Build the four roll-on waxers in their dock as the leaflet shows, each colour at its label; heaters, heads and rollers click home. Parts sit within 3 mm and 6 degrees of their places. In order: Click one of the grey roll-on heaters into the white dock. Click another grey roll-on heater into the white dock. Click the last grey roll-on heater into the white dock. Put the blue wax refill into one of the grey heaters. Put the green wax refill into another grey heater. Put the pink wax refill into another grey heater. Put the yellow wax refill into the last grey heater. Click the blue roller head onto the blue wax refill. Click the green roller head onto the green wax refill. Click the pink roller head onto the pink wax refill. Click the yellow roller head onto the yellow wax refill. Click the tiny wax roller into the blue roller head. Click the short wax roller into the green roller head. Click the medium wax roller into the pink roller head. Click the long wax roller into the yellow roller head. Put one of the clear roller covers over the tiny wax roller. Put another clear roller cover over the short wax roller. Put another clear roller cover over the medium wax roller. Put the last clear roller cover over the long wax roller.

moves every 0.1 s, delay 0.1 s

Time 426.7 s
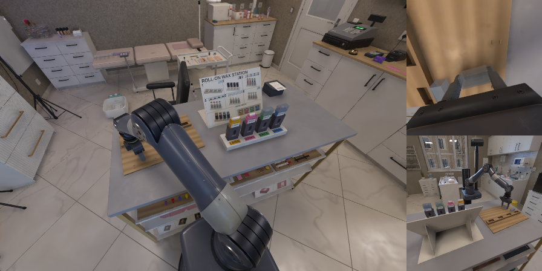C547 R419669370500600500559500419059e471564322 E482548

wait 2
R506489501500499500500
R514479502500498500500
R529474505500494500500
R543475507500490499500
R554474510501487498500
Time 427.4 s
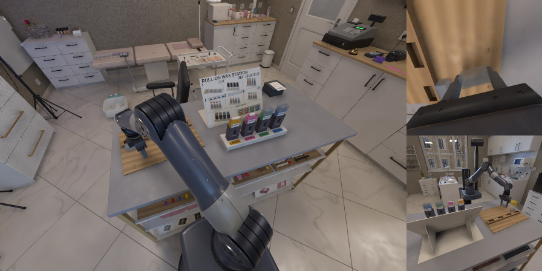C547 R427661372500600500564500423059e480555321 E482548

R559475511501486497500
R562476512501486497500
R562477513501486498500
R562477513501485498500
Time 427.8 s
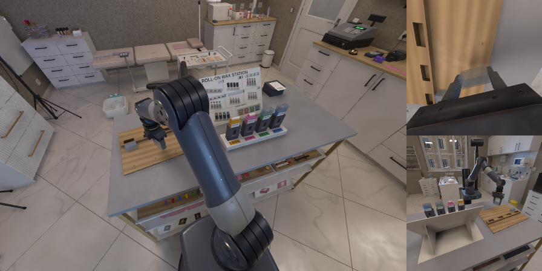C547 R452651377503600502578499438059e495544318 E482548

R563477513501485497500
R562477514501485497500
R561476514501485497500
R561476514501485498500
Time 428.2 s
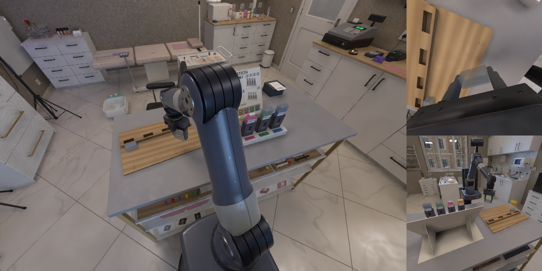C547 R479641383505600504590497457059e508537314 E482548

R562476515501485498500
R561477516502486498500
R561476516502485498500
R560476515502485498500
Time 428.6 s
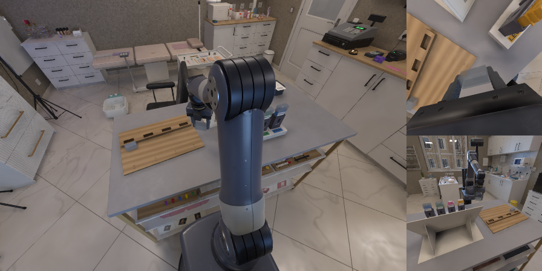C547 R508629390506600508598496481059e519533310 E482548

R560476516502485498500
R560476517502485498500
R560476517502485498500
R559477516502484498500
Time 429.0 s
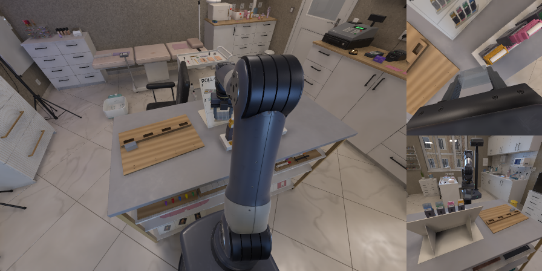C547 R534619397505599512600494504059e528533310 E482548

R559479517503484499500
R556487516502485499500
R551496514502486499500
R537509510502490499500
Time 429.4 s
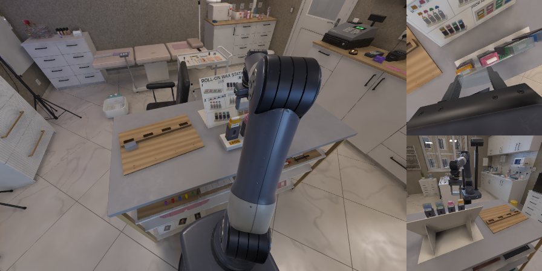C547 R555613403503599515597493524059e537536314 E482548

R523519506502494499500
R510521503501497499500
R503517501
R500509499
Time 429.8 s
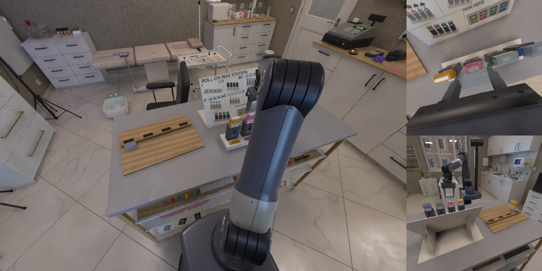C547 R564622406503598517595492531059e540538317 E482548

hold
hold
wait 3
R499499499
hold
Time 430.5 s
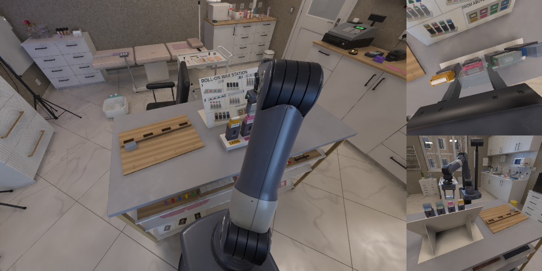C547 R564622405503598517595492531059e540538317 E482548

hold
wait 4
R499501500
R499503500502500501500
R499505500503500501500
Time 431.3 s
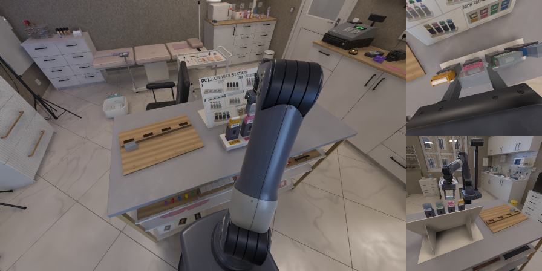C547 R564623406502598519595492531059e540538317 E482548

R500505499503500501500
R500505499
R500505499
R499505499
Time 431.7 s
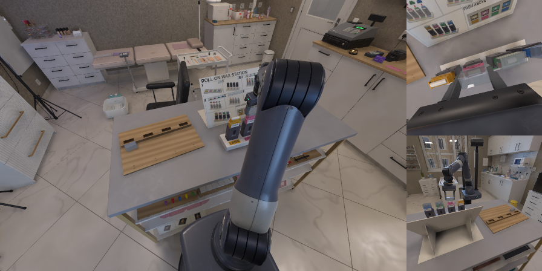C547 R564626406502598521595492531059e540538317 E482548

R499505499
R499505499
R500505499
R500504499
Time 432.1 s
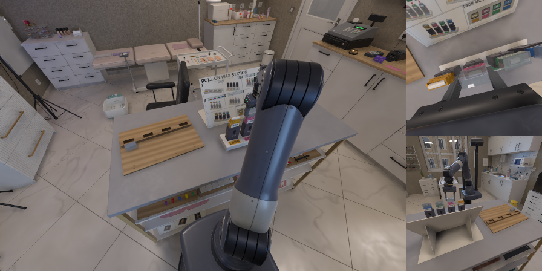C547 R563628405502598521595492531059e540538318 E482548

R500502499
R501501499
R501501500
R501501500
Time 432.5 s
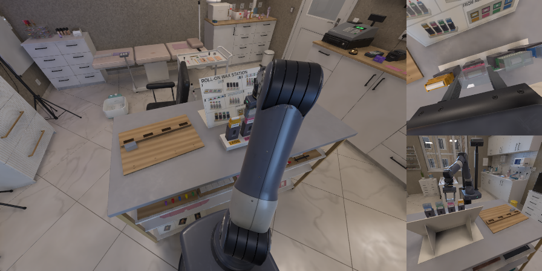C547 R564629406502598521595492531059e540538318 E482548

R501501501
hold
R500501499
R500502499497500501500
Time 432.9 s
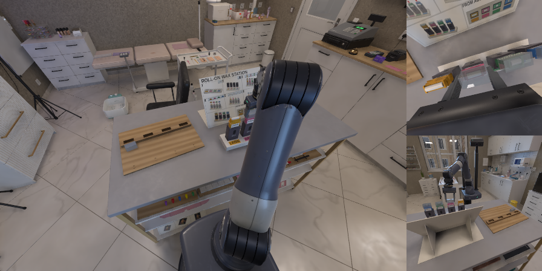C547 R564630406501598521595492531059e540539319 E482548

R500502499493500501500
R500503500490500501500
R500503500490500501500
R500504500492500501500
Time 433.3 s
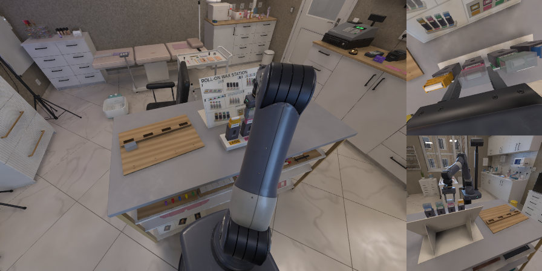C547 R564631406500600508595498532059e542543324 E482548

R499503500495500501500
R499502499
R500500499
hold
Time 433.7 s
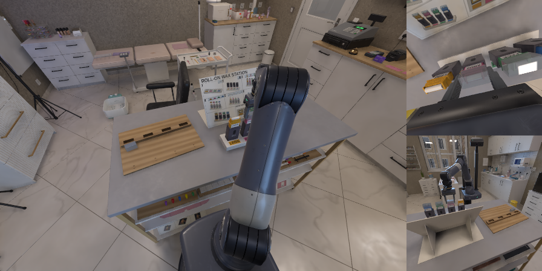C547 R564632406499600504595500532059e542545327 E482548

hold
R500499499500500500514
hold
hold
hold
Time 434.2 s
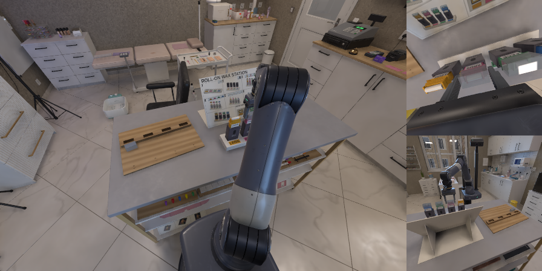C547 R564632406499600503595500532073e542545327 E482548

hold
hold
R500487499
R499474499
R491462498
